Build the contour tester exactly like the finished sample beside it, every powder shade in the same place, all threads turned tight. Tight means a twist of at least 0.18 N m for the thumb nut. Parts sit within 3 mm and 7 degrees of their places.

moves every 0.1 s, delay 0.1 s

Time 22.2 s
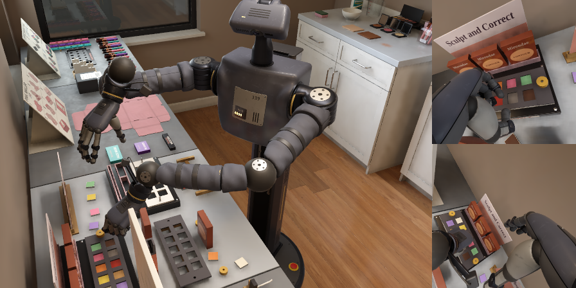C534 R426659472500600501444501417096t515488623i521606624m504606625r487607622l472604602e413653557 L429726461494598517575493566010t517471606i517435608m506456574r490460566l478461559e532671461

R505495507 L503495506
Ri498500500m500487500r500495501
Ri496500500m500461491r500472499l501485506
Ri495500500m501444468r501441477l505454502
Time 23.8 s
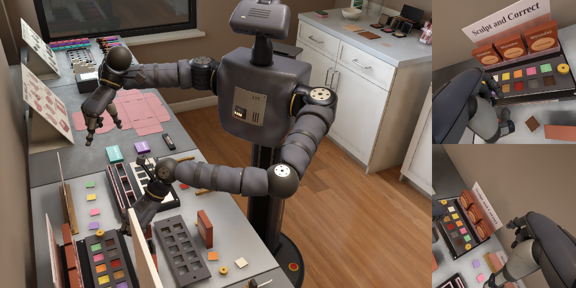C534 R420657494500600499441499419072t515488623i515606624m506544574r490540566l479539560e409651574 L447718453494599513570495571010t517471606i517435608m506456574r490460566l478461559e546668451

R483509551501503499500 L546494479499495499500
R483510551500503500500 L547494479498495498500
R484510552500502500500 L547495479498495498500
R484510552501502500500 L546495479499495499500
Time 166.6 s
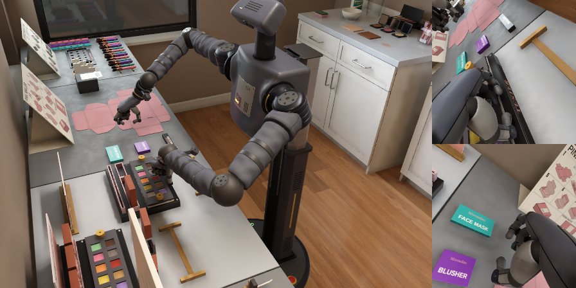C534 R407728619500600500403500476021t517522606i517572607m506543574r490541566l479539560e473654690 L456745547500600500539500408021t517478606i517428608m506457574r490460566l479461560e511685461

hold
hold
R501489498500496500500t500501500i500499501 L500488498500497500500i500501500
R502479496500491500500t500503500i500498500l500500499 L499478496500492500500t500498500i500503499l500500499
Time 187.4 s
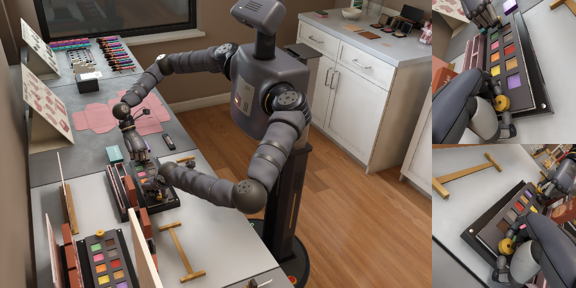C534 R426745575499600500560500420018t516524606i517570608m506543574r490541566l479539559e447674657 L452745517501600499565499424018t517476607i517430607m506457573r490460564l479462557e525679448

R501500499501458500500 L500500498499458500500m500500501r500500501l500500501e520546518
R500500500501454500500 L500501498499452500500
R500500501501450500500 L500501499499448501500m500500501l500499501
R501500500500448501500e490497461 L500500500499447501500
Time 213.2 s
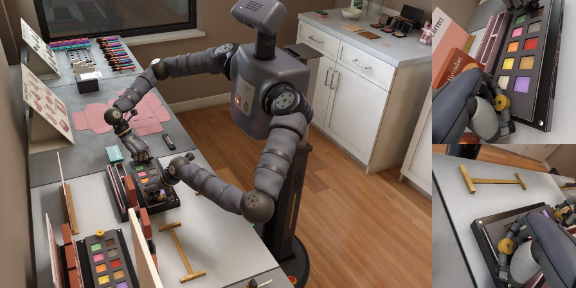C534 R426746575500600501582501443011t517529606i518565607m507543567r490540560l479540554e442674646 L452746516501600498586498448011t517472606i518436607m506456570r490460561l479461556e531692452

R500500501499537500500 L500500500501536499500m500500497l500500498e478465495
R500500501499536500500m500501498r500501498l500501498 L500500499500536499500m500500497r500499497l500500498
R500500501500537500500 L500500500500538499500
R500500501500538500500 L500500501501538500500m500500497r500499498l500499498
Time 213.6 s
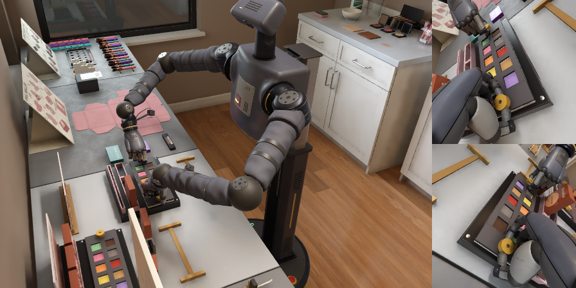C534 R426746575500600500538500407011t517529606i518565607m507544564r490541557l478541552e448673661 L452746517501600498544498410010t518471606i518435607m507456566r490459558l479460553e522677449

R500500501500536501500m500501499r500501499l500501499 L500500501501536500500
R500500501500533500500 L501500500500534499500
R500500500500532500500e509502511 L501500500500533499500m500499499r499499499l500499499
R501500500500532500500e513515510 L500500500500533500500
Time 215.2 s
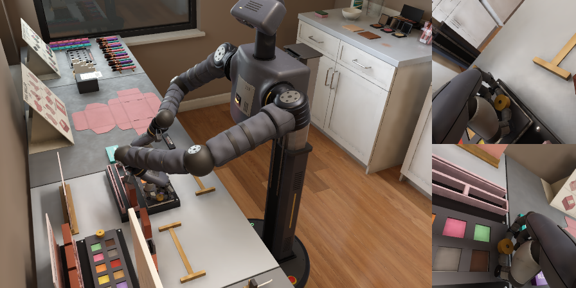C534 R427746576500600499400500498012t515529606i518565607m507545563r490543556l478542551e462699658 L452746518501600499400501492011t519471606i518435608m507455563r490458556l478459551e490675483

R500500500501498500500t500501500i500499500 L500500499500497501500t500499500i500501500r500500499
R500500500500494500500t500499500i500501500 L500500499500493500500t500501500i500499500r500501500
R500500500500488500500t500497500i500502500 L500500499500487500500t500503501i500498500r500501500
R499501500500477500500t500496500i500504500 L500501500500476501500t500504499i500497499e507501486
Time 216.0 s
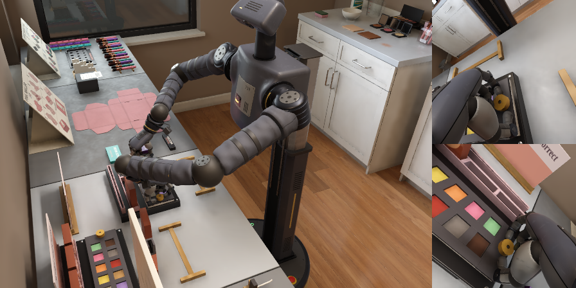C534 R426746576500600501422500438019t515523607i518570607m507545563r490543556l478542551e462689669 L452746517500600498426499433019t518477606i517430607m507455563r490458556l478459551e497678473

R500500500500460499500 L500500500501460500500
R499500500499464500500i499500500 L500500499501464500500
R499500500499466500500 L500500499500465501500
R499500499500465500500t500501500 L500500499500466501500i500500501e524498478
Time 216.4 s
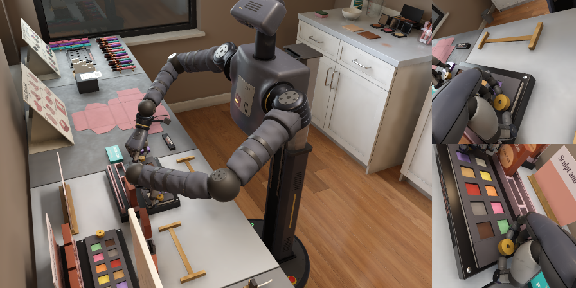C534 R426746576500600501469500405020t515523607i517569607m507545563r490543556l478542551e459678672 L452746517501600499477499403020t518477606i517429607m507455563r490458556l478459551e508680461

R500500498500465500500m500500501 L500500499500466500500
R501500499500464499500m500499502r500499502l500499501 L500501499500465500500m500500501r500500501l500500501
R501500499500463499500m500499503 L500501500500464501500
R501500499499463500500l500500501 L501501499500463500500
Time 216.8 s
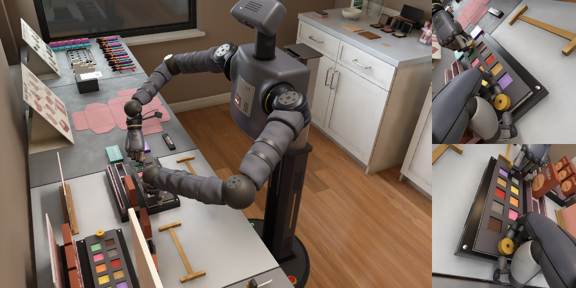C534 R426746576500600501523501403019t515524607i517569607m507545565r490542557l478541551e454677667 L452746517501600499529499404020t518477606i517430608m507455563r490458557l478459551e518678452

R500500499499462500500r500500501l501500501 L501501499500462500500e520507492
R500500499500461500500t501500500i500501500m500499504r500498503l501499504 L501501500500462500500e524528500
R500500499501461500500m500499505 L500501501500461500500e526544509
R501500499501458500500t502499500m500500505r500498503 L500501498499457501500e521544515
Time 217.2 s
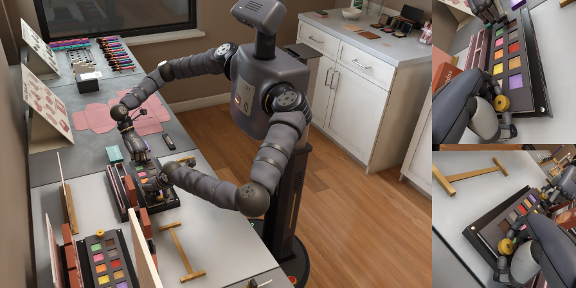C534 R426746575500600499567500426018t515524607i517570607m507544567r490541559l478540553e448681655 L452746517501600499571499430020t518477606i517430608m506455563r490458557l478459552e527683448

R501500499500456500500m500500504r500500502l500500502 L500501498499455501500
R500500500500470500500r500500502 L499500498499469501500
Rr500500502l500500502 L499500499499488500500i499499500
Rm500500501r500500502
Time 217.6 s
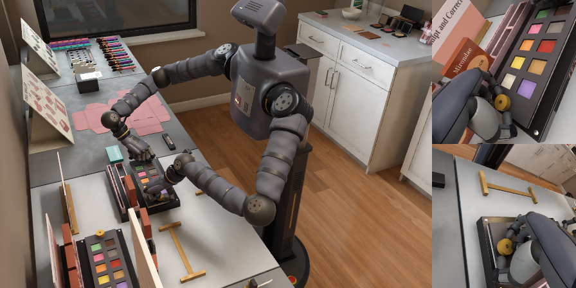C534 R427746575500600499597499475019t517523607i517570607m507543573r490540563l478540557e443681641 L452746516500600499598500482020t518477606i517429608m506455564r490458557l478459552e534697454

Rr500500502l501500502
Rt500504500i500497501r500500502l501499502 L500501500500500500500t499497501i500504500m500501511r500502509l501502508
R501500500501501501500t501511500i501489501 L500501500501501500500t500489501i502511500
R501500500501504501500t500504499i500497499 L501500501501504500500t500497500i501503499m500500507r500501506l501501505
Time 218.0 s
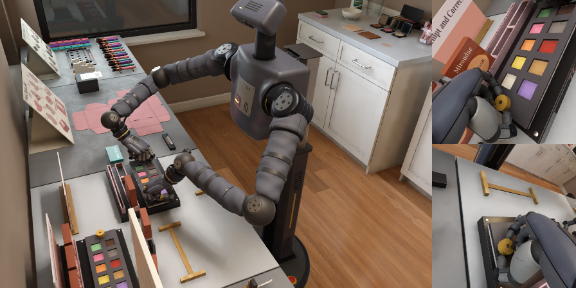C534 R427746575500600500597500475018t517524607i517570607m507543574r490540565l479539559e443681641 L452746516500600499598500482019t517477606i517430608m507456566r490459560l478460554e533698455

R500500500500510500500t501508496i501494496m500500497r500501498l500500498 L501500501500510500500t500492497i501507497m500500499r500499499l500500499
R500500500500516500500t501514493i502489493r500500497l501500497 L500501501500516500500t501487494i502512493m500500497r500500497l501500497
R500499501500522500500t502515494i502488494m500500497r500500497e506497519 L499500500500522500500t502486494i503514493m500500497r500500497
R500499501500526501500t503516493i503486494m500500497r500500497l501501497 L500499501500526500500t501485494i503515493m500500497r500500497l501499498
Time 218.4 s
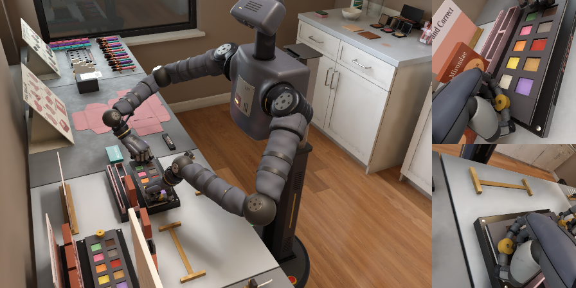C534 R426746575500600501592501462010t516529606i518565606m507543572r490540564l479539558e444681644 L452746516500600500595500468010t517471606i518435607m507457572r490460564l479461557e534695453

R500499500499528501500t504516493m500500497r500500497 L500499501500528500500t500484493m500500497r500500497l500500498
R501499500499528500500m500500497r500500497l500500498 L500499501501529500500m500500497r500500497l500500498
R501499501499529500500m500500497r500501497l500500498 L500499501501529500500m500500497r500499497l500500498
R501499500500529500500 L500500502500528500500
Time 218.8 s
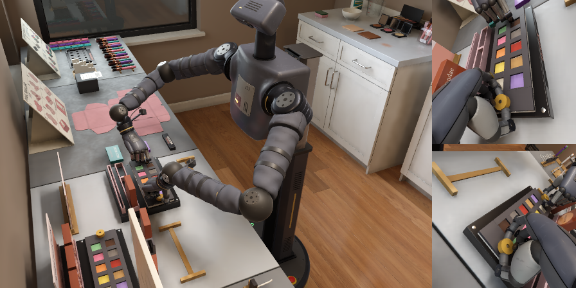C534 R426746575499600501565501424009t515530606i520564607m507543567r490540560l479540554e448681654 L452746516500600500570500429009t518470606i518435607m507456567r490460560l479460554e530688450

R501499500500528500500t506516492i501486493m500500497r500501498l500501498e510493522 L500500501500528500500m500500497r500499498l500499498
R501500500499528501500 L500499501500529500500
R501499500499529501500 L500499502500529500500
R501499501500529500500m500501498r500501498l500501499 L501500502500529500500m500499498r499499499l500499499
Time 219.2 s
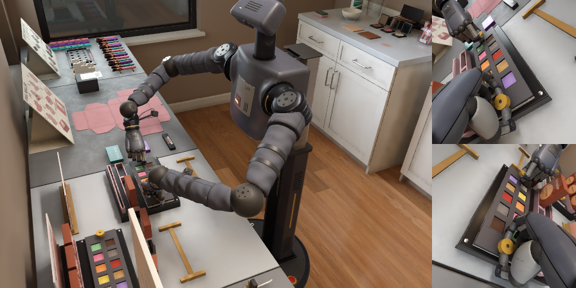C534 R426746575499600501527501404009t515530606i520564607m507544564r490541558l478540552e453678664 L452746517500600500534500406009t519470606i518435607m507456564r490459557l478459552e524686452

R501500500500529500500 L501500502500529500500
R501499500500529501500 L501500502500529500500
R501499500499529501500i501486494m500501500r499502499 L501500501500529500500r500499499
R501499500499529501500 L501500501499530499500
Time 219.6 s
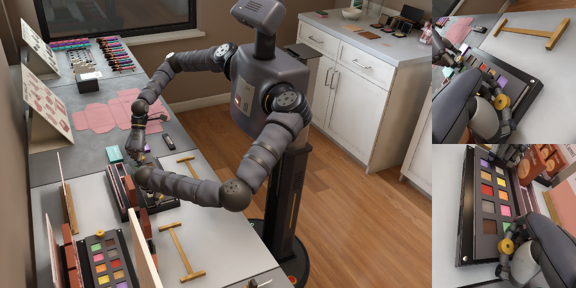C534 R426746576500600501484501401010t514530606i520564607m507545563r490542556l478541551e456676670 L451746517500600501492501400010t520470606i518435607m507455562r490458557l478458551e516686457

R501499500500529501500 L502500501499530499500
R500500500500528500500 L502500501500528500500
R502499499500518500500t509516492 L502499501500518500500
R503499499500507501500 L502499500499507500500
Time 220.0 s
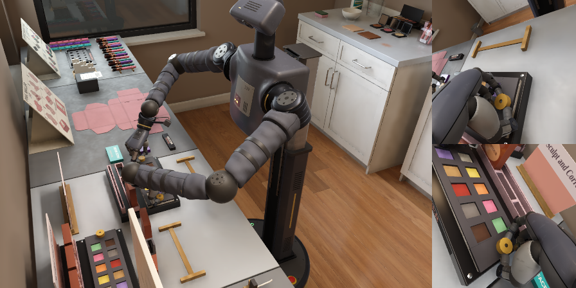C534 R425746576500600500446500416009t513531606i519564607m507545563r490543556l478541551e460679672 L451746517500600501452501412010t522470606i518436607m507455562r490457556l478458551e507685465

hold
R505499497
R501499499 Lt495485492
hold
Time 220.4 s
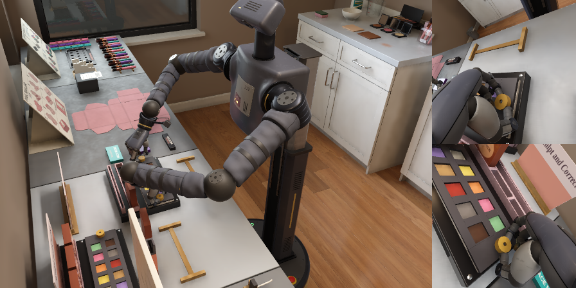C534 R425746577499600500444499417008t515532605i519563607m507545563r489543556l478541551e460679673 L451746517501600500451500413010t522470606i518435607m507455562r490457556l478458551e506685466

R503499498
hold
R504499498500500500500t505513495i501489495 Lt498486494i503514493
R505499496500498500500t502506498i500495498 L501500500500499500500t498494497i501507497
R507499495501496500500t500499500i501500500 L500500500500497500500t501500500i499500500
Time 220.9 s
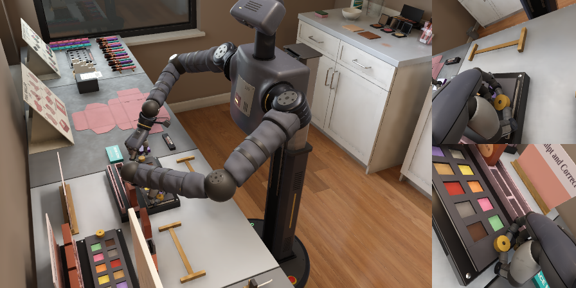C534 R424746577499600499443499418007t517532605i518563607m507545563r489543556l478541551e460679673 L452746517501600500450500413010t521470606i519436607m507455562r490457556l478458551e506685466

R507499495501491500500t501498500i501501500 L500499500500492500500t501502500i499498500
R506500495501485500500t502497499i501501499 L500500500500486501500t500503500i500497500
R505500496501477500500t502496501i500502499 L501500499500478501500t499504501i499496500
R503500497501470500500t501494501i499504499m500499504r500499502l500499502e489488494 L501500499500471500500t497504500i499496500m500501504r500502502l500501502
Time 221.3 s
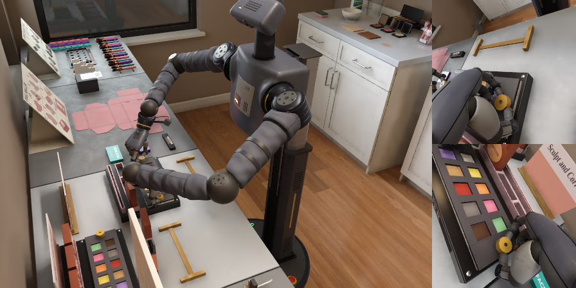C534 R426746576500600500454500411012t515529606i518567608m507545563r489543556l478541551e459678672 L451746517500600500462500408014t522473606i518433607m507455562r490457556l478458551e509686464

R500500499501467501500t501494501i499504500m500499506r500498506l500499503 L500500499500467500500t496503500m500502507r500503504l500501503
R498500499500465500500t500497499m500500506r500499504l501497504 L500500499500465500500m500501508r500501506e525500481
R500500499500464499500m500500506r501497504l501499505 L500500499500464500500t498500500m500500506r500500504l501501505
R500500499500463500500m500499505r501498504 L501500499500463500500m500499504r500500503
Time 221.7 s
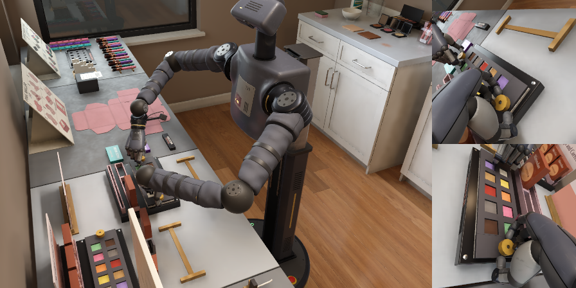C534 R426746575499600501502501400020t517523607i517571607m507544568r490542560l478540554e455675668 L452746517500600500509500400019t518477607i517430607m507457569r490460560l478459554e519687456

R501500499500468500500i499500500l500501503 L501500499501468500500m500499503r500500502l501501504
R501499500500482500500m500500502l500500502 L500500500501483500500r500500502l500500502
Rr500500502 Lr500500502l500500501
Lr500500502l500500501
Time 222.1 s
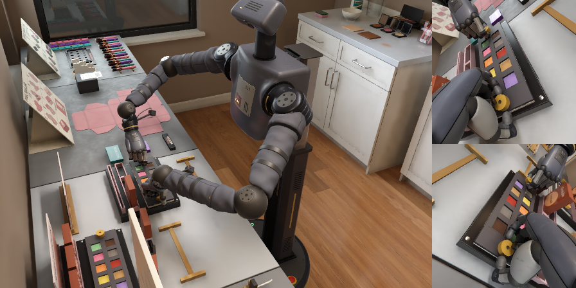C534 R427746575499600500542501409020t517523606i517571607m507543573r491539564l478540558e451677661 L452746517500600500549500413019t517477607i517430607m507456573r490460564l479461559e527687451

Rr499501501
R500500499t501506500i501494500 Lt500493500i501506501
R499500499t501508500i501495500 L501499499499500501500t500492500i500504500
R499501500499501499500t501505499i501495499m500500499r500500499l501500499 L500499499t500494498i501505498m500500499r500500499l501500499
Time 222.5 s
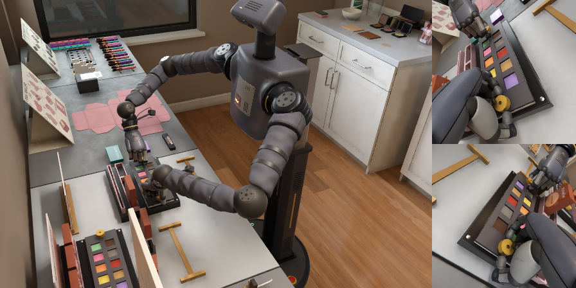C534 R426746575499600500544501410018t517524606i517569607m507544574r490540566l478539559e451677661 L452746517500600500550500413017t517475607i517431608m507456574r490460566l478461560e527687451

Rt500509496i501492496m500500497r500500497l501500497 Lt501491495i502508495m500500497r500500497l501500497
R500500500500498500500t501514494i502488494 L500500500500498500500t502486493i503514493
R500500500500491500500m500500497r500500497l501500497 L500499500500492500500t501486494m500500497r500500497l501500497
R500499499500486500500t502515494i503486494m500500497r500500497 L500498500500486500500t502484493i502514494m500500497r500500497
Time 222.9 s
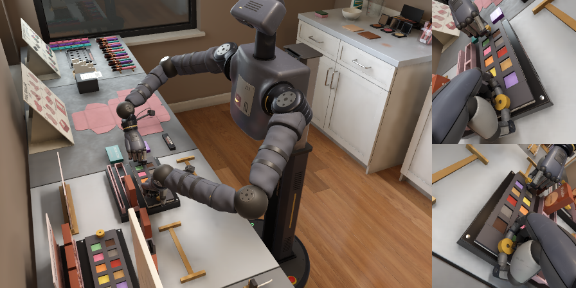C534 R426746575500600500544500410011t517529605i518565606m507544572r490540563l479539557e451678661 L452746516500600499551500414011t517471606i518435606m507456571r490460563l479461557e527687451

R501499499500484500500t501514495m500500497l500500498 L500499500500484500500m500500497l500500498
R501499499500486500500m500500497r500501497l500500498 L500499500500486500500m500500497r500500497l500500498
Rt500515493m500500497l500501498 Lm500500497l500500498
R501500500m500500497r500501497l500501498 Lm500500497r500499497l500499498
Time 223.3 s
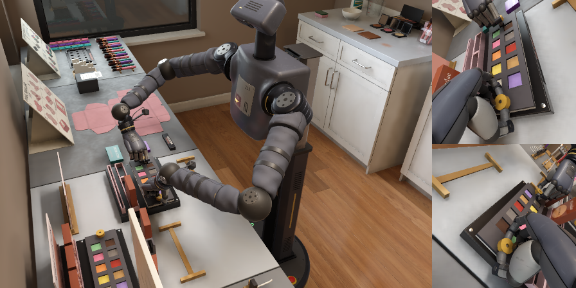C534 R426746575500600499562499422010t520530606i519565607m507544568r490540560l479540554e448679656 L452746516500600499568500427010t516470606i519435607m507456568r490460560l479461555e530688450

R501500500500499500500m500500497l500501498
Lm500500497l500499498
Rt498514493m500501498r500501499l500501499
R501500500501503500500 L500499500500503500500m500499498r500499499l500499499
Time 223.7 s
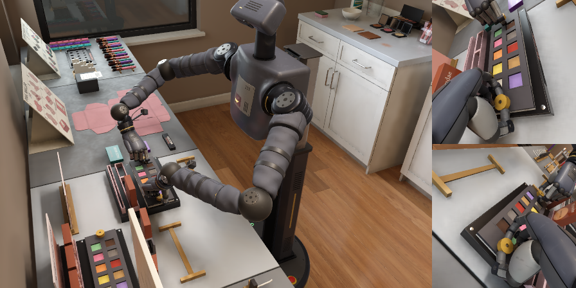C534 R426746575500600499564499423010t520530606i519565607m507544564r490541557l478541552e448679656 L452746516500600499569500427010t516470606i519435607m507456564r490459557l478459552e530688450

R501500500501512500500 L500499500500512500500
R501500500500520500500r499501499 L500499501500520500500
R501500500500524500500 L500499501500523500500t503484492r499499499
R500500500500524500500e508493517 L500499501500524500500
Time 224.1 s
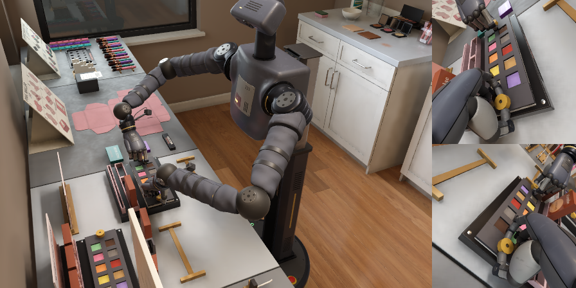C534 R426746575500600500550500413011t518530606i519565607m507545563r490542556l478542551e450679660 L452746516500600499556500417011t517470606i519435607m507455562r490458556l478459551e528687450

R500500500500524500500 L500499501500525500500
R500500500500525501500 L501499501500525499500
R499500500500526501500 L501499501500525499500e482497510
R498500500500526501500t505515493r500501500 L500500501500525500500
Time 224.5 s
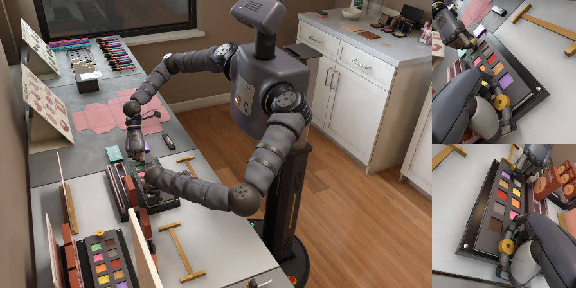C534 R427746576500600500515500401010t514530606i520564607m507545563r489542556l478542551e454676667 L452746517500600500522500402010t520470606i518435607m507455562r490458556l478458551e522687454

R497500500500525500500 L500500500499525500500
R498500500500525500500 L498499500499525500500
R499500500500525500500 L498499500500525500500
R499500500500521500500t508515493i500487494 L498499500500521500500
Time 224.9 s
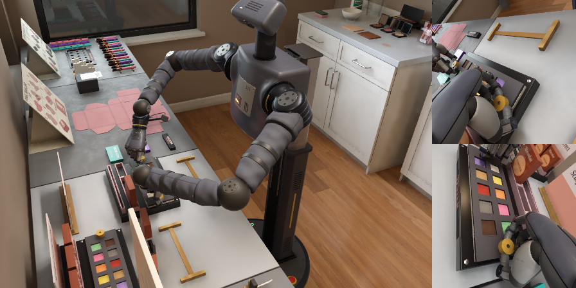C534 R426746576500600500477500403010t513530606i520564606m507545563r490543556l478542551e456675671 L452746517500600500484500401008t523469606i518436607m507455562r490458556l478458551e514686459

R499500500500512500500 L498499500499511500500t495487493r500499500
hold
L496499501
R499500500500501500500
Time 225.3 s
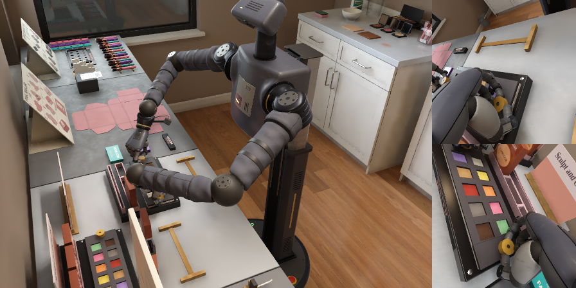C534 R426746576500600500460500408010t512530606i518564606m507545563r490543556l478542551e458676672 L453746517500600500465500406006t523467605i519437606m507455562r490457556l478458551e510685462

R499500500
Rt508516492
Rt504510496i501492497 Lt497492497i501508497
R502500499500498500500t500502500i500498500 L496499501500497500500t499499500i500502500
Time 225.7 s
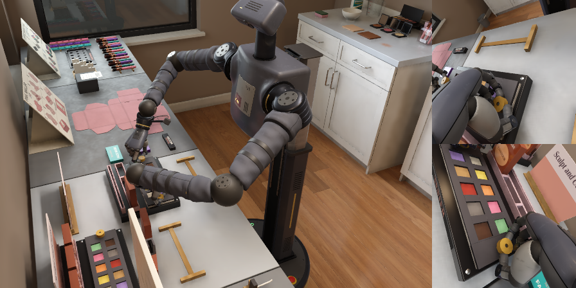C534 R426746576499600500459500409010t515530606i518564607m507545563r490543556l478542551e458676672 L453746517500600500465500406006t523467605i519437606m507455562r490457556l478458551e510685462

R502500499500494499500t499499500i500501500 L496499501500493500500t500501500i500499500
R501501499500488499500t500497500i500502500 L496500500499487501500t500502500i500498499e506498493
R501501499501481500500t500496500i500503499 L497500499499481500500t499503499i500497499e511498489
R500501500501474500500t500496500i500503500 L498500499500474500500t497506500i499495500m500501502r500501501l500501501
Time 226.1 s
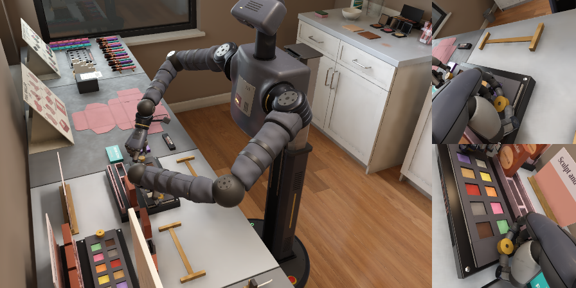C534 R426746576500600500468500405013t513528607i517566607m507545563r490543556l478542551e457675671 L452746517500600500475500403010t525470607i519435607m507455562r490457556l478458551e512685460

R499501500500469500500 L499501499500469500500t496507501i499494501m500501506r500500503l500502504
R499500499500464500500t501498499m500499504r500498502l501499502 L501501499500466500500t494505500i499497501r500501504l500501503
R501499499500460500500i499501500 L501500498500463501500t495502500m500500506l501501505
R501499499499470500500i499501500r500500502l500499502 L501500499500472501500t497500500m500500506r500503504l501501504
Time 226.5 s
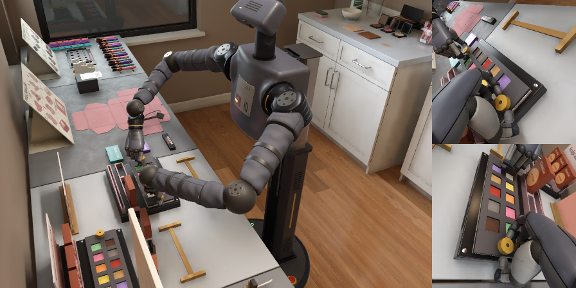C534 R426746576500600500513501401018t514524606i517569607m507545564r490542557l478541552e453675667 L452746517500600499519499402020t520477607i518429607m507456567r490458559l478460554e521686454

R500499499499487500500t501500500r500500502 Lt499499500r500502504l501501504e506497495
Rm500500504r500499504l500500502 L500500501500498500500m500500503r500501505
Rt502500501m500500505r500499505 Lr500500502
Ri500500501m500500505r500499505 Lr500500502
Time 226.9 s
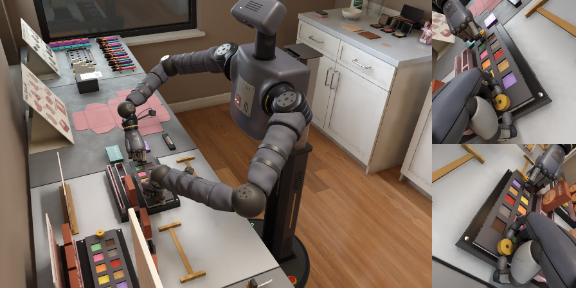C534 R426746575500600499540499408019t515523606i517570607m507544567r490541559l478540554e451677662 L452746517499600499543500410020t517477607i517430607m507456573r490460564l479461559e525685451

Rm500500504r500500502l500500502
Rt502506500i501495501r500500502l501499505 Lt500494500i500505501
R501500500501502500500t501511500i501491500 L500500499501501499500t500488500i501511501
R501500500501503500500t501507497i501494497m500500499r501500500l501499501 L500500499501503499500t500493500i500502500
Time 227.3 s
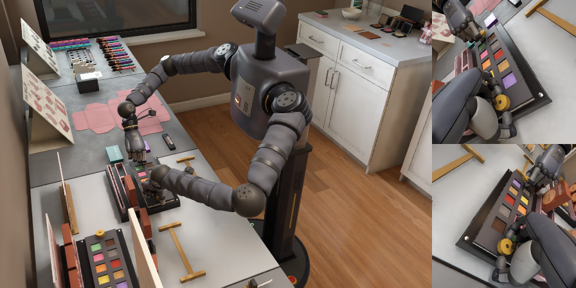C534 R426746575500600499540500408019t516523607i517570608m507544573r490540564l478540556e451677662 L452746517499600499543500410019t517477606i517430607m507456574r490460566l479461559e525685451

R501500500500503500500t501512494i502489493m500500497r500500497l500500498 L500500500500503499500t500496497i501505496m500500499r500499498l500500499
R501501500500503500500t503519490i504483489l501500497 L500500500500503500500t501488493i502513492m500500497r500500497l501500498
Rt503519491m500500497r500500497 Lt502481490i504519489r500500497l501500497
Rt503521490i501481490m500500497r500500497l501501498 L500499500m500500497r500500497
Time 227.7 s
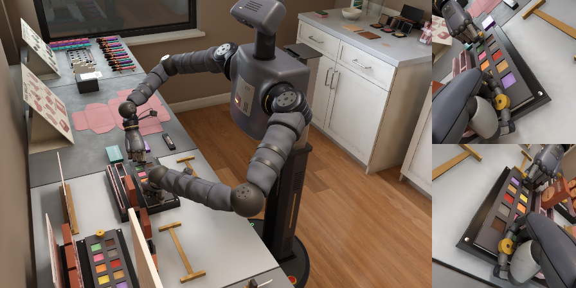C534 R426746575500600500535500406010t517530605i521564606m507544571r490540563l479539557e451677663 L452746517501600500539500408010t518470606i518435607m507456573r490460564l479461558e524685452

Rm500500497l500500498 Lt502480490i503520490m500500497r500500497l501500497
R501498499500502501500i497482491m500500497r500500497l500500498 L501499500500502500500t502480490m500500497r500500497
R499499499500506500500m500500497l500500498 L501499501500506500500m500500497r500500497l500499498
R499499499500508500500t505521489m500500497r500501497l500501498e501495504 L501499501500508500500m500500497r500499497l500500498
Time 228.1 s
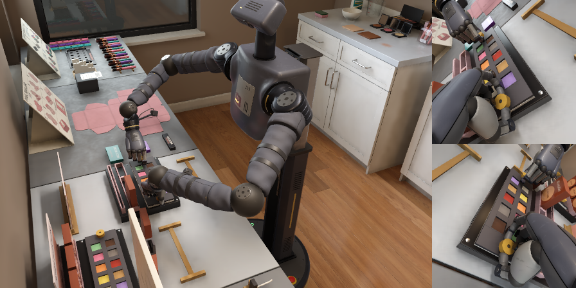C534 R426746576500600501534501406009t515530606i519564607m507544568r490540560l479540555e452676663 L452746516500600500538500407009t518469606i521435607m507456569r490460561l479461555e524686452

R499499499500506500500 L501499501500506500500
Rt506521489m500500497l500501498 Lt501480489i501520488m500500497r500499498l500499498
hold
Rt507521489m500501498r499501499
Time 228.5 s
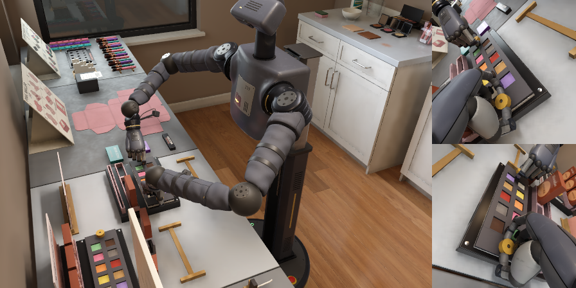C534 R426746576500600501527500404009t515530606i520564607m507544564r490541557l479541552e452675665 L451746516500600500531500405009t520469606i519435608m507456565r490459558l479461552e523686452

Li504520489m500499498r500499499l500499499
hold
R499499499500505501500r500502499l500501499 L500499500500505500500
R499499499500512501500 L501500501500512500500r499499499l500499500
R499499499500516500500 L501500501500515500500
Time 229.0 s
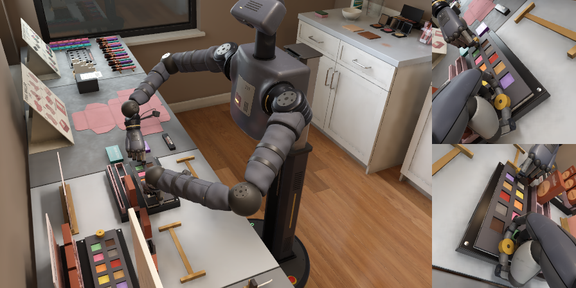C534 R426746576500600501525501403010t515530606i520564607m507545562r490542556l478542551e452675665 L452746516500600500528500404009t520469606i519435608m507455562r490458556l478459551e522686453

R499499499500517500500 L501499501500516499500
R499499499499513500500 L501499500500512499500
Rt510521488
L502500500
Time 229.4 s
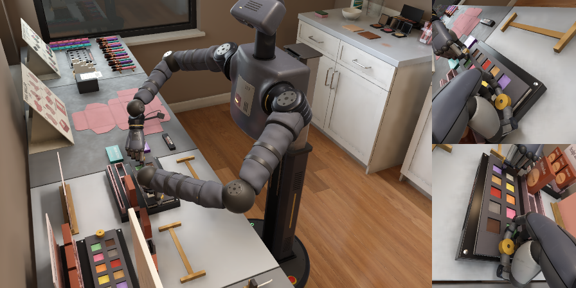C534 R426746576500600500504500400009t512530606i520564607m507545562r490543556l478542551e454674668 L451746517501600501508501400009t523469606i518435608m507455562r490458556l478458551e518686456

hold
Lt496480489r500499500
R497499499500506501500 L502500500500506500500
R497499499500511501500t505520490 L502500500500511500500
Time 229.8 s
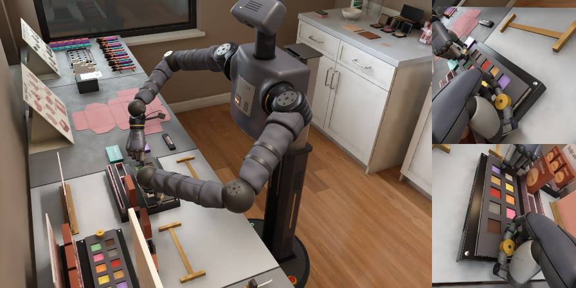C534 R427746576500600500504500400009t518531606i520563607m507545562r490543556l478542551e454674668 L451746517501600501507501400009t523469606i518435608m507455562r490457556l478458551e518686456

R497499499500514501500 L502500500499514500500
R496499500500515500500 L501500500499515500500
R494498501500511500500t501520490i502482491 L498499500500510500500
R492499502t498514493
